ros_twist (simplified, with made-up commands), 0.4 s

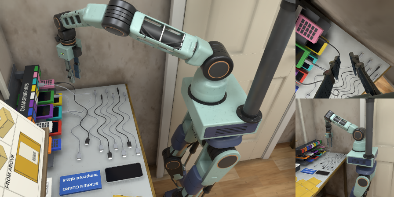R 552 -313 133, 0 0 -100, -59 -81 0, 30. Base. Camera 416 746 929, -15 -73 -67, -98 17 3

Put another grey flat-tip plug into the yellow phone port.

twist: {linear: {x: -0.113, y: 0.004, z: -0.045}, angular: {x: 0.00, y: 0.01, z: -1.10}}
gripper: {position: 0.030}
cmd_vel: {linear: {x: 0.000, y: 0.000}, angular: {z: 0.000}}
